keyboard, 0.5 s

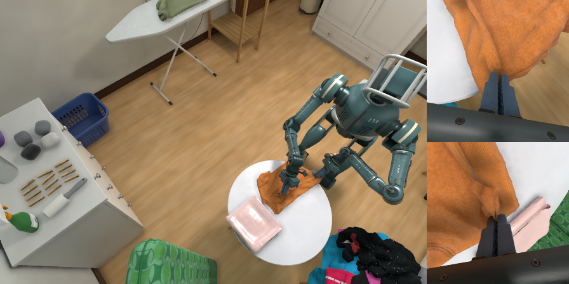R 428 1352 403, -17 80 -57, 39 -48 -79, 3. L 663 1396 523, -59 71 -38, 8 52 85, 3. Base. Camera 2134, 2 88 47, 100 -2 0

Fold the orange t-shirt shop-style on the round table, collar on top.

R> d25 r21 s26 i3 q6 j14 x2 L> z2
